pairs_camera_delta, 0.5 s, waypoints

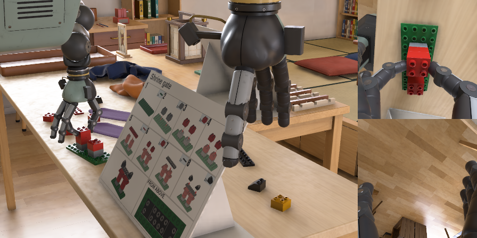R 89 15 640, 2 95 32, 42 -30 86, 126, tips 0 -75 145, 23 74 147, 0 74 147, -23 74 147. L -268 29 1443, 2 95 32, 77 -21 60, 25, tips 0 23 144, 23 -78 145, 0 -20 145, -23 -78 145. Base. Camera 1336, -1 -95 -32

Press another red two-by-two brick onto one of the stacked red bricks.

R: position x=+0 y=-1 z=+1 | L: position x=-1 y=-3 z=+0 rotation rx=+0.3 ry=-0.1 rz=+0.4 grip=+4 thumb thumb_x=+0 thumb_y=+3 thumb_z=+1 index index_x=+0 index_y=-1 index_z=+0 middle middle_x=+0 middle_y=-2 middle_z=+0 ring ring_x=+0 ring_y=+0 ring_z=+0 | base forward=+0 left=+0 turn_left=+0.0
